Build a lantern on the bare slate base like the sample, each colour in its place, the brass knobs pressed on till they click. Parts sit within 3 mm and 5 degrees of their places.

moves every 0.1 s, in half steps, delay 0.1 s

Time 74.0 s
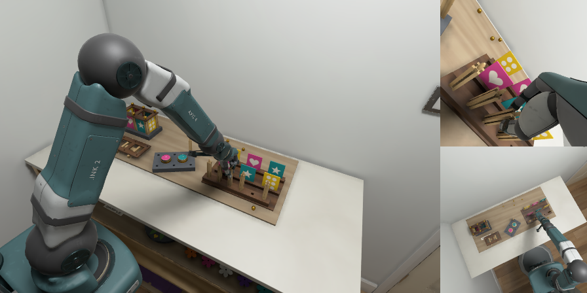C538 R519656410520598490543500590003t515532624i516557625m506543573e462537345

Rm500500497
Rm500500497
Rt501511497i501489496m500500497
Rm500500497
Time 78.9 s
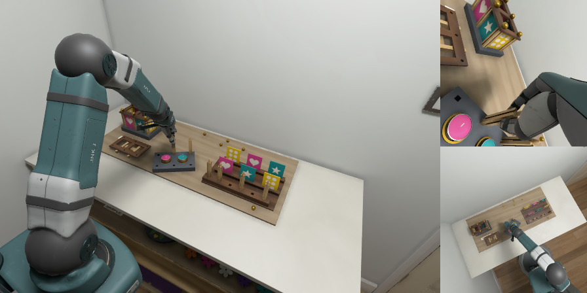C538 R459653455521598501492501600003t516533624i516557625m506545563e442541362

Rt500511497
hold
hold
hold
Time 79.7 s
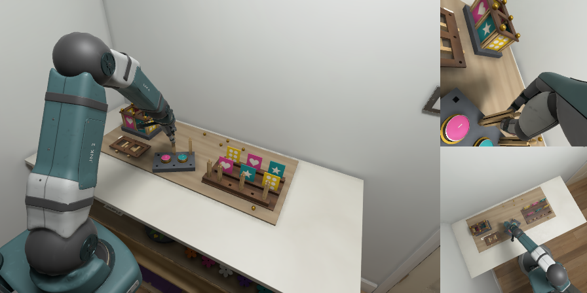C538 R459652455521598500492501600003t515533624i516557625m506545563e442541362

R501510498
R500508500
R500508500
R500506500
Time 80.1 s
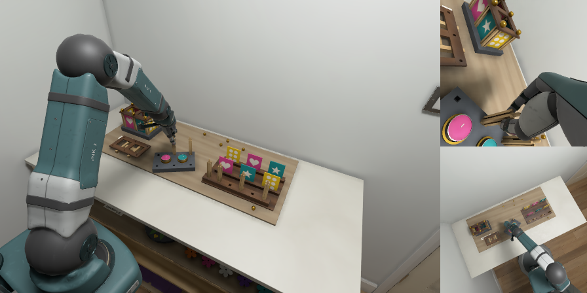C538 R460654455519598499494502600003t515533624i516557625m506545563e443542363

hold
hold
hold
R503504500502502501500
R503508500500504503500
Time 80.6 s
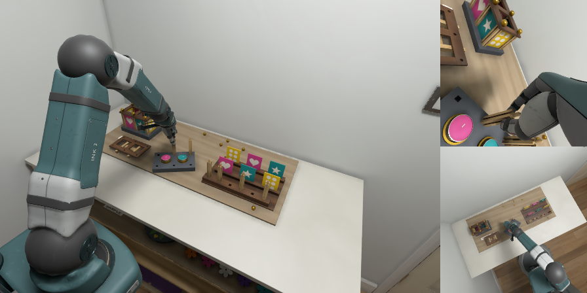C538 R460655455519598499494502600003t515533624i516557625m506545563e443542363

R503510500500504503500
R502512501
R501514498
R500516500
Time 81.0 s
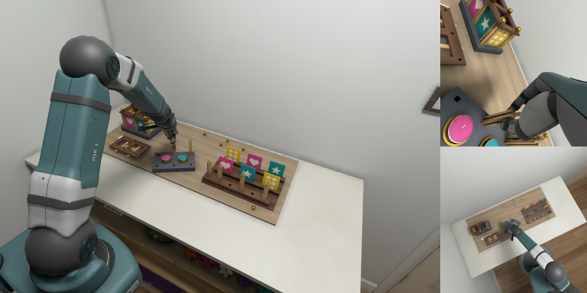C538 R460657455518598499496502600003t514533624i516557625m506545563e443543365

R500508500t503512497i502490497
hold
hold
hold
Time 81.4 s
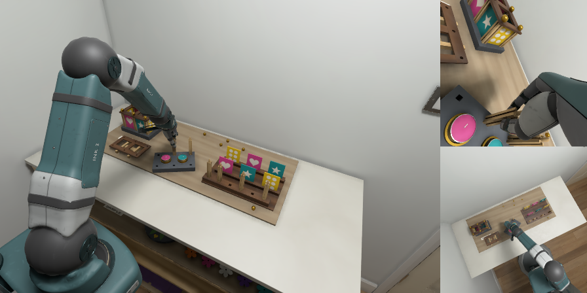C538 R460658455518598499496502600002t515533624i516557625m506545563e443543365

Rt501509497i501492497
Rt500503499i500497499
Rt500499500i500501500
Rt500497500i500503500
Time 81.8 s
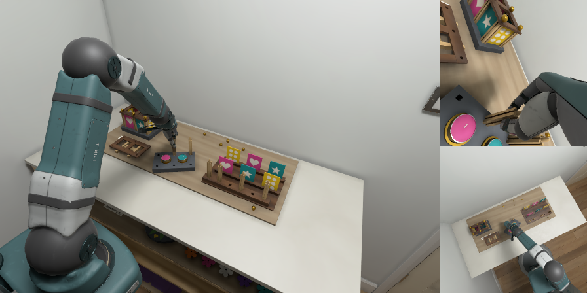C538 R460658455518598499496502600004t515533624i516558625m506545563e443543365

Rt501495500i500505500
Rt501494500i499508500m500499505
Rt500497500i499506500m500499504
Rm500499507
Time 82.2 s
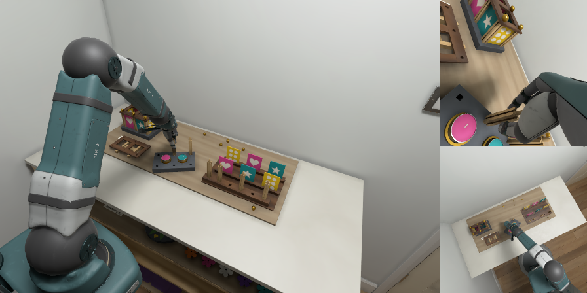C538 R460658455518598499496502600012t515527624i516565625m506544565e443544365

Rm500500504
Rm500500503
Rm500500502
Rm500500502
Rm500500502
R500496500m500500502
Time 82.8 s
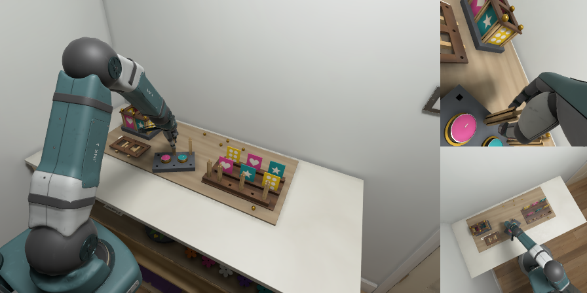C538 R460658455518598499496502600013t515527624i516567625m506543571e443544365

R500480500m500500502
R501462498i499501500m500500502
R509456492500502500500
R522460482502506501500m500501501
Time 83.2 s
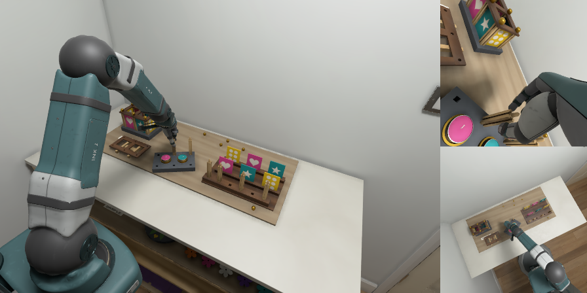C538 R460653455518598499496502600013t515527624i515567625m507543574e443541361

R545470462500516503500
R566476443501522506500
R579484430501528506500
R583486428501528506500
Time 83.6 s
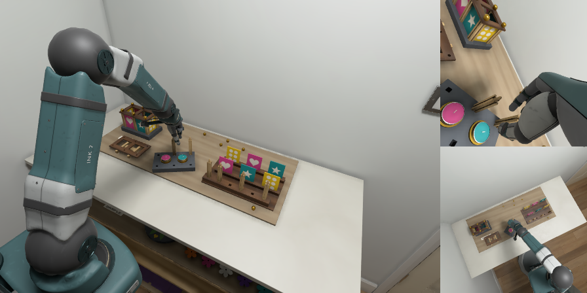C538 R468648448516599498506501600014t515527624i515568625m507544574e444537355

R586488427501530506500
R586488427501530506500
R586490427502530504500
R582494429502530504500
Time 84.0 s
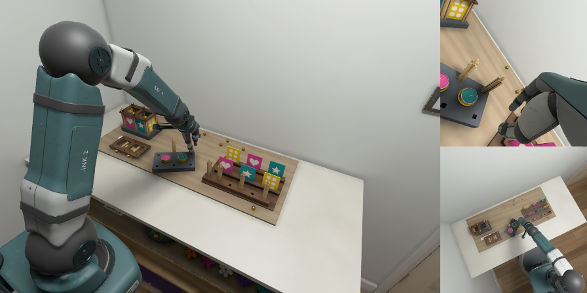C538 R484645433511599496527501596014t515527624i515568625m507544574e448533346

R566506443502524504500
R547516460500516503500
R526514480500508500500
R512506492
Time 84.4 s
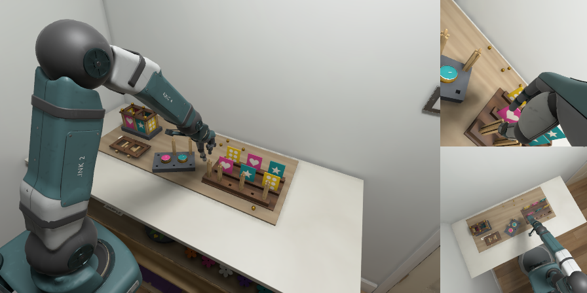C538 R497646421507600496543500590014t515527624i515568625m507544574e451532342

hold
hold
hold
hold
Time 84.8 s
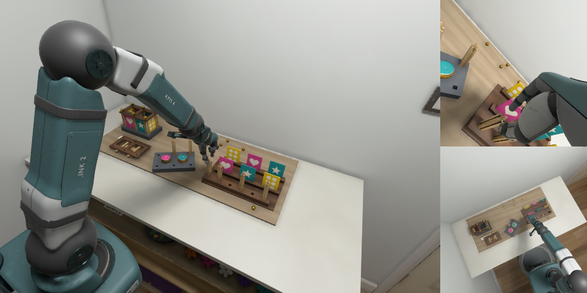C538 R499647420508600496544500590014t515527624i515568625m507544574e451532342

R500516500498498499500
R500532503497494498500
R500544503
R500544500
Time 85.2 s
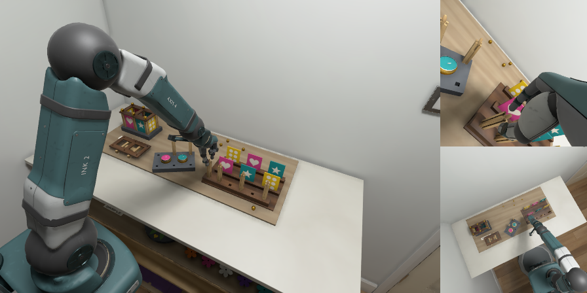C538 R499651421509599495542501591014t515527624i515568625m507544574e453533344

R500530497
R500510500
hold
Rt500505500i500495500
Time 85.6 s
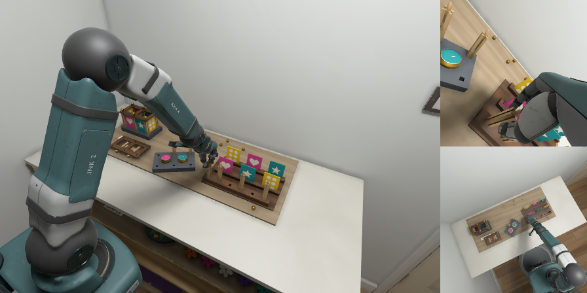C538 R499656421509599495542501591014t515527624i515568625m507544574e455535348

hold
Rt500505500i501494500
Rt500504500i501494500
Rt500504500i501494500
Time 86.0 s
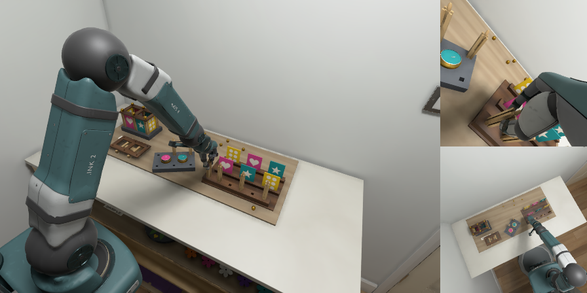C538 R499656421509599495542501591006t515532624i515562626m507544574e455535348

Rt500504500i501494500
Rt500502499i500497499
Rt501507497i501493497m500500498
Rt501511496i501489496m500500497
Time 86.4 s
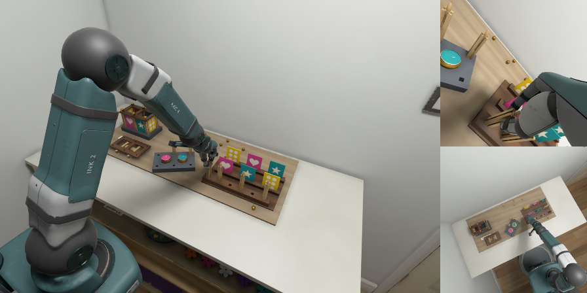C538 R499656421509599495542501591003t515533625i516559626m507544574e455535347

Rt501512496i502489496m500500497
Rm500500497
Rm500500497
Rt501511497m500500497
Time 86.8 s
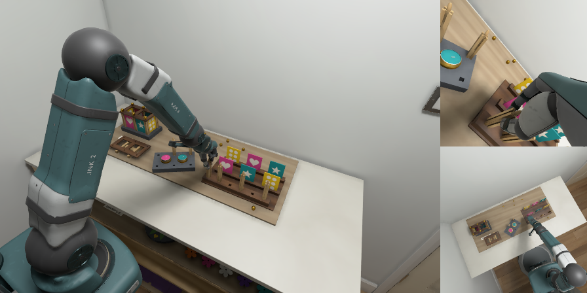C538 R499656421509599495542501591002t515534624i516558625m507544570e455535348

Rm500500497
hold
R500496500m500500497
R500480500
R499462502m500500497
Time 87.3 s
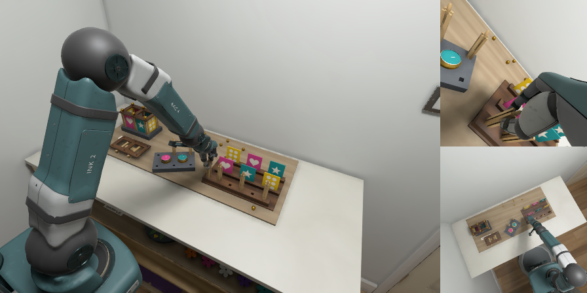C538 R499654421509599495542501591002t515534624i516558625m507544566e454535347

R491458505500498500500
R477464513500494500500
R452476526500486500500m500501499
R425486540500480500500
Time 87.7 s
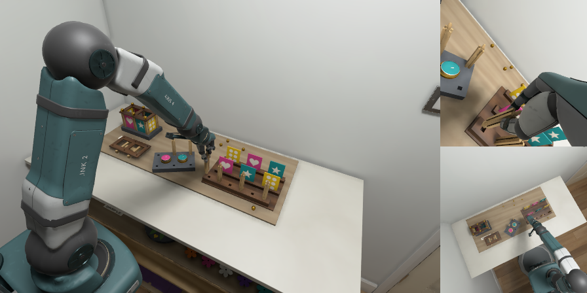C538 R496647423509599496539500592002t515534624i516558625m507544564e451533343

R410492549500476500500
R407496554500476500500
R405498552500476500500
R404498554500476500500
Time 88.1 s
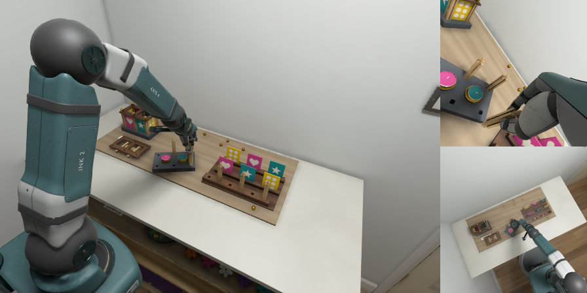C538 R476646434511599497521501598002t515534624i516558625m507545563e445532346

R402498553500476500500
R402498553500476500500
R402498553500476500500
R402500553503478500500
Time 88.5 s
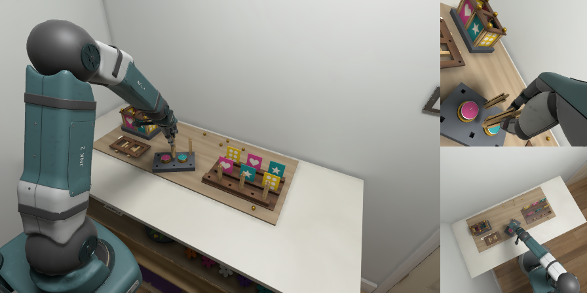C538 R457645444512599499504501600002t515534624i516558625m507545563e440534351

R413510546502480501500
R427518537500484500500
R457526522
R480528509502496501500
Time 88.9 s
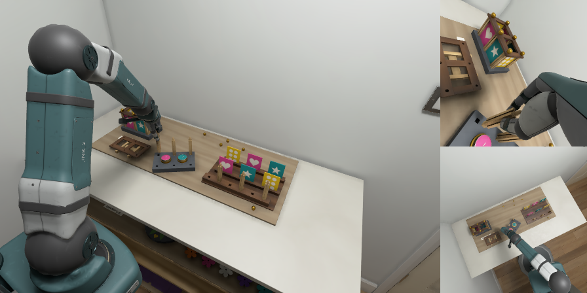C538 R443649452512599500493501600002t515534624i516558625m507545563e437537357

R493518502
R496508499
hold
hold
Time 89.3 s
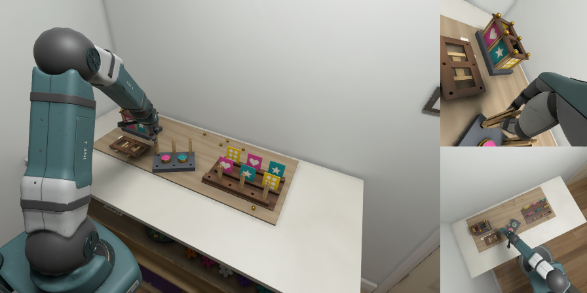C538 R442651452512599501492500600002t515534624i516558625m507545563e436538359

R501502498501498498500
R500504500502496497500
R498508499
R500508500501498498500
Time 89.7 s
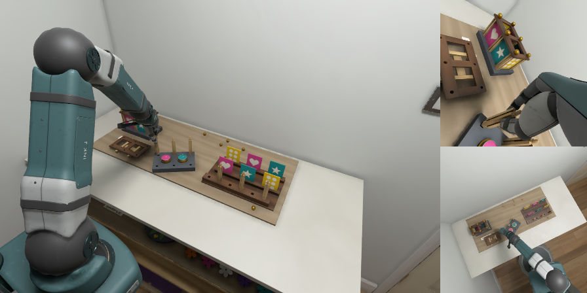C538 R442652452513599502490499600002t515534624i516558625m507545563e436539359

R500508500
R500508500
hold
hold
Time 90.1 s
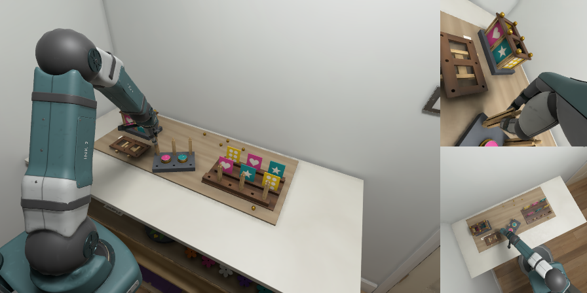C538 R442654452513599502490499599002t515534624i516558625m507545563e436539360

hold
R503504500500504503500
R506510499501508506500t502511496
R506514499
R503514500
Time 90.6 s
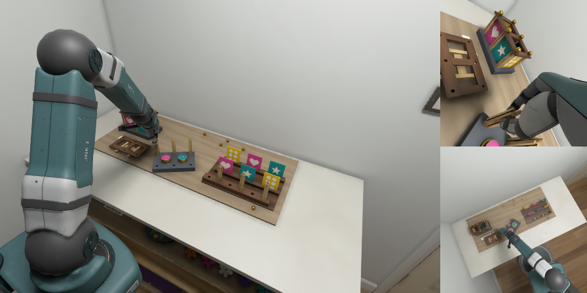C538 R442655452511599502494499600002t515534624i516558625m507545563e437540361

R501512498
R500510500
R500506500
hold
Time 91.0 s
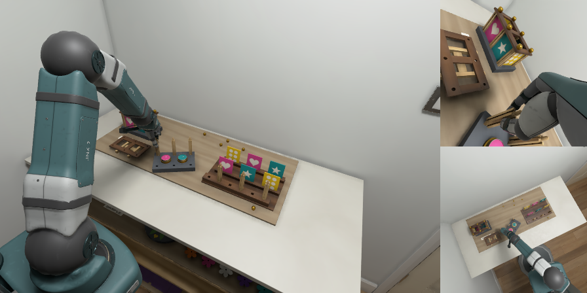C538 R442657452511599502494499600002t515534624i516558625m507545563e437541362

hold
Rt501506499i500495499
Rt500500501i500499500
Rt500498500i500502500
Rt500496499i500504499
Rt500494499i499507499m500500502
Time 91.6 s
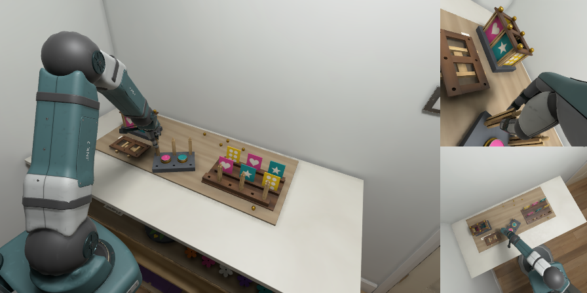C538 R442657452511599502494499600005t515533624i516559626m507545563e437541362

Rt500495500i499507500m500499506
Rt500498501i499504501m500499504
Rm500498505
Rm500499504
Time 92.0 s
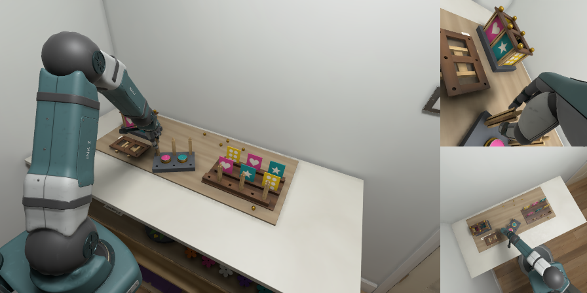C538 R442657452511599502494499600013t515527624i515567625m507544568e437541362

Rm499499504
hold
Rm500500502
hold
R500490500m500501502
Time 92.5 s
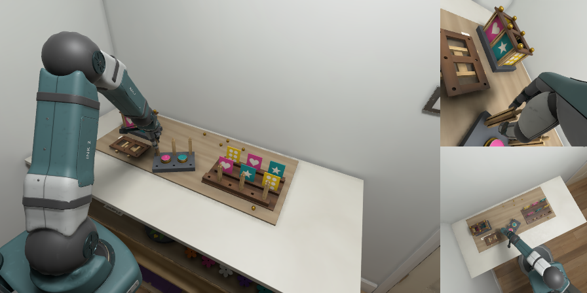C538 R442657452511599502494499600012t515528624i515567626m506543573e437541362

R501472498
R507456495t500499500i500500499
R519450489501502498500
R540456478500504497500
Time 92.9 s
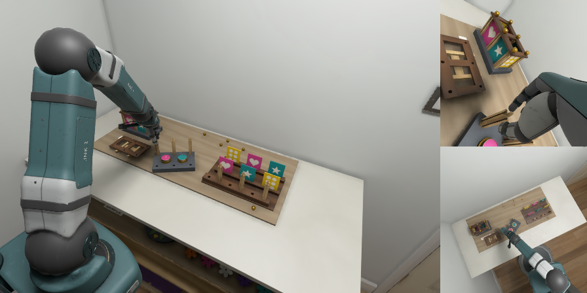C538 R444650451512599502494498600013t515527624i515567625m506543574e437537357

R569466465499508494500t500499500i500501500
R587478454499512494500
R597490449501514493500
R599496449501514493500
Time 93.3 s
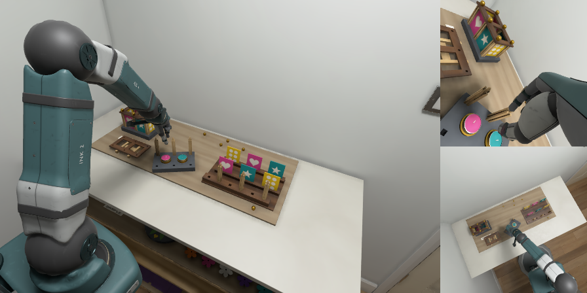C538 R460645443516599502502498600014t515526624i515567625m506544574e441533349

R599498449499514492500
R601498447499514492500
R602500446499514492500
R601498447499514492500
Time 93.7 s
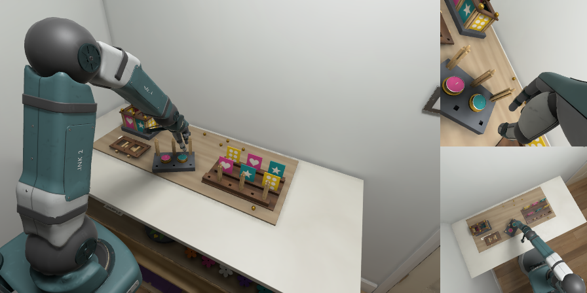C538 R477644434520598500510498599014t515526624i515567625m506544574e444532345

R602498446498516493500
R603498447498516493500
R603500447497514490500
R603500447497514490500
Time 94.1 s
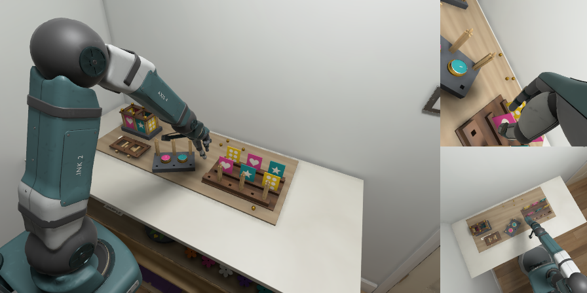C538 R497644423525597496521498598014t515526624i515567625m506544574e449531341

R601498447496516492500
R601498447496516492500
R602498446496514492500
R602498446496514492500
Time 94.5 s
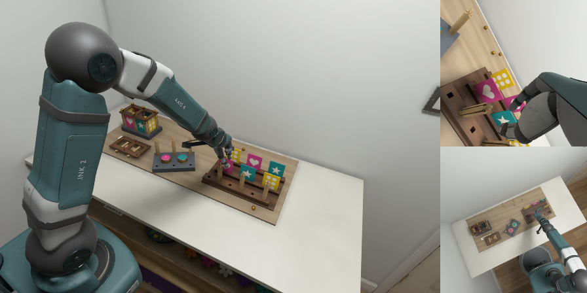C538 R518644412530595491531499595014t515526624i515567625m506544574e455532340

R600498444496514492500
R599500446496512492500
R599502446495512493500
R586508453495510493500
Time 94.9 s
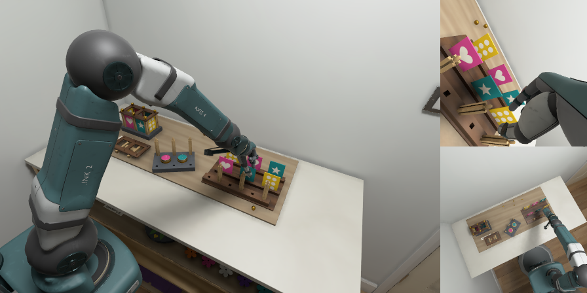C538 R540644400534593485541500591014t515526624i515567625m506544574e464535338

R564518464497508495500
R539520477
R519512489
hold
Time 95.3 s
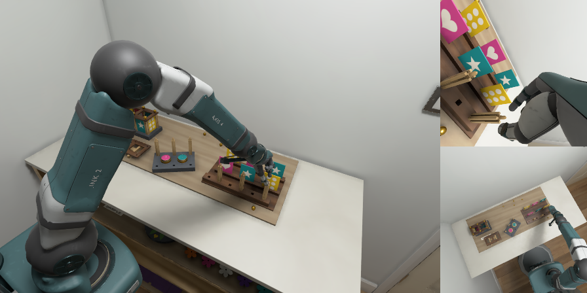C538 R550647395535592482544501590014t515526624i515567625m506544574e469537339

hold
hold
R498516499502502501500
R498534499503504502500
R500546500
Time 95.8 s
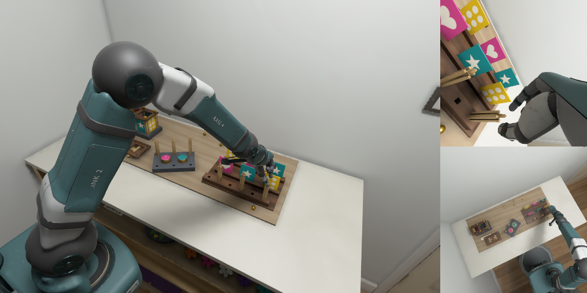C538 R550648395535592482545500589014t515526624i515567625m506544574e470538339

R500542500
R497526500
hold
R500502500
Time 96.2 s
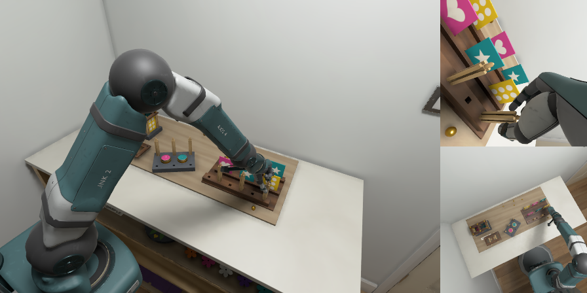C538 R550656395534593483546500589014t515526624i515567625m506544574e473541342

Rt500506500i500497501
hold
Rt500505500i500495500
Rt500505500i500493500
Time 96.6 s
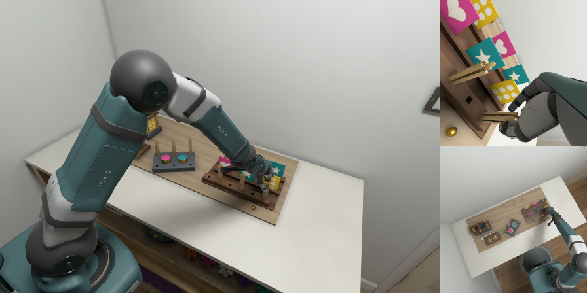C538 R550656395534592483546500589009t515530625i515566626m506544574e473541342

Rt500505500i500493500
Rt500505500i501493500
Rt501502499i501496499
Rt501507498i502492497m500500499
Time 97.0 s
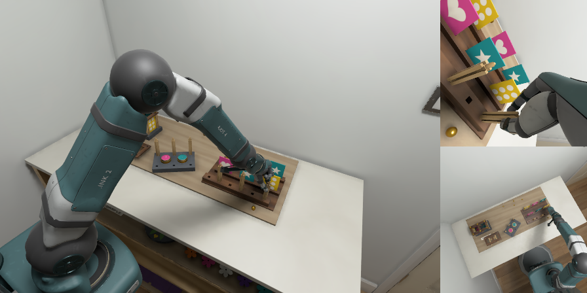C538 R550656395534592483546500589003t515534625i515560627m506544574e473541342

Rt501511496i502488495m500500497
Rt501513496
Rm500500497
Rm500500497
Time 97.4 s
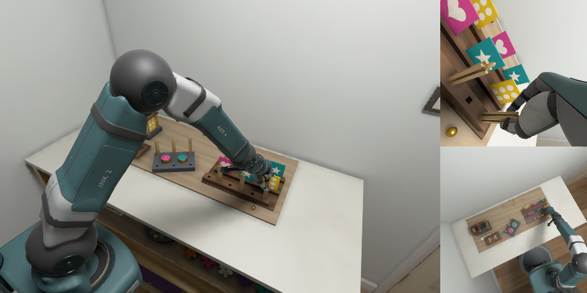C538 R550656395534592483546500589002t515534624i516558625m506544572e473541342

Rm500500497
hold
Rm500500497
R500496500
R500478500
R500460500m500500497
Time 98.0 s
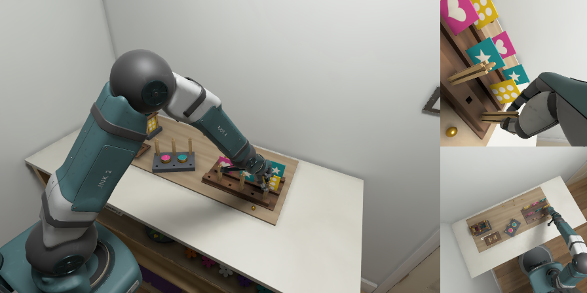C538 R550656395534592483546500589002t515534624i516558625m506544567e473541342

R497448500
R495444503
R484428510500496500500m500501498
R469416519500492500500
